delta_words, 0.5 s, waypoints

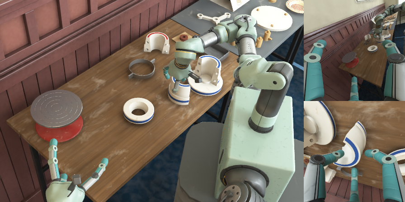R 168 1132 1210, -5 95 31, -91 8 -41, 59, tips 0 -37 146, 33 19 147, -33 19 147. L -155 884 613, 7 7 100, 99 -10 -6, 142, tips 0 82 147, 71 -41 147, -71 -41 147. Base. Camera 1231, 4 72 69, 100 -6 0

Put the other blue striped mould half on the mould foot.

R down 17 tipaway 0 close 1t500501501i498499500m502499500 L right 0 tipaway 0 B500500500
